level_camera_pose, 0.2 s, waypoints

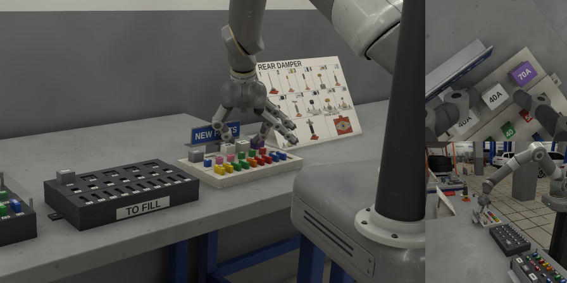R 95 397 1350, 8 94 34, 100 -7 -3, 43, tips 0 -34 176, 30 125 157, 0 32 178, -30 124 157. Camera 1317, 1 29 96, 100 -4 0
R524599587508594534600493497043t500500500i500500500m500500500r500500500

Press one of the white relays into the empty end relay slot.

R524600588508594534600493497043i500500501m500500501
